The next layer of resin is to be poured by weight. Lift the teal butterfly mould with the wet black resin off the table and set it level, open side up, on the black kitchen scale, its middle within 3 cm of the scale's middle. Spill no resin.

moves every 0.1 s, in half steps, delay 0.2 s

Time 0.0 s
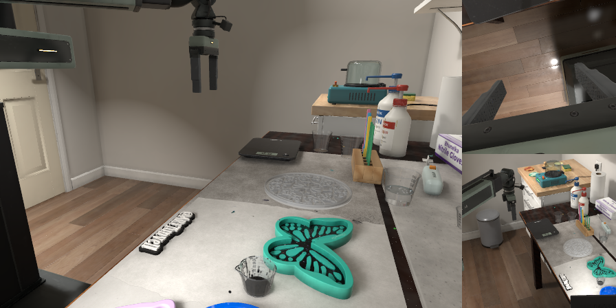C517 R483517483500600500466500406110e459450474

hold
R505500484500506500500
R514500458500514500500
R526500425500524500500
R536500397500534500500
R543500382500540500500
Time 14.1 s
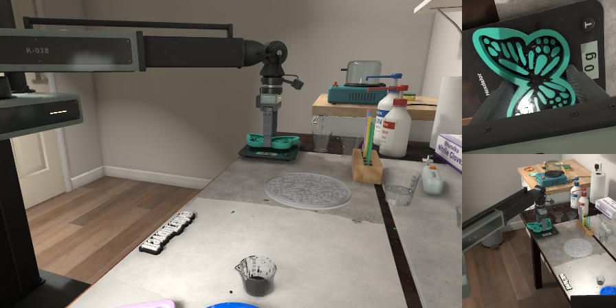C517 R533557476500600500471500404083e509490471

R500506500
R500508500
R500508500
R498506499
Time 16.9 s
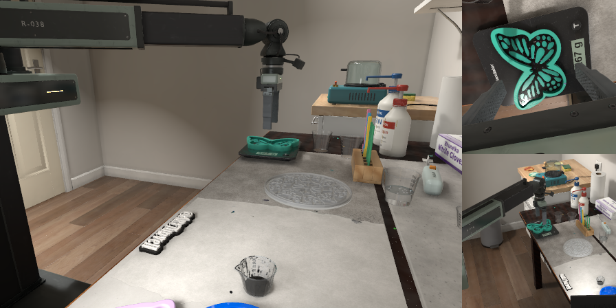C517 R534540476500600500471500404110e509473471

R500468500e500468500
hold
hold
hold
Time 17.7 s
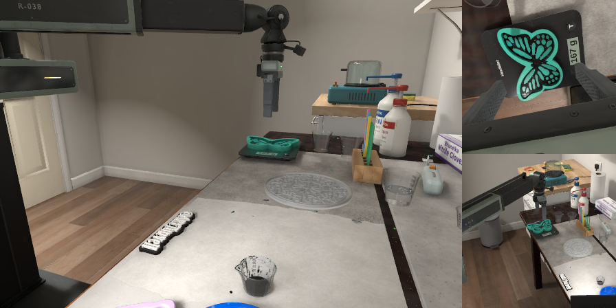C517 R534534476500600500471500404110e509467471

hold
hold
hold
hold
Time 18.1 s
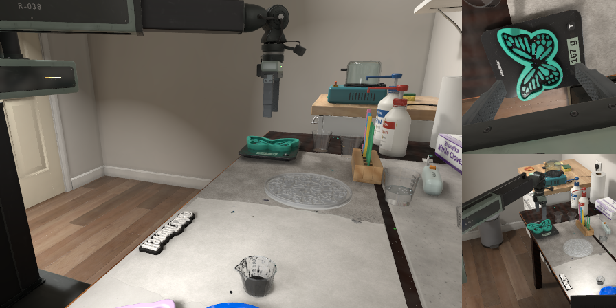C517 R534534476500600500471500404110e509467471

done
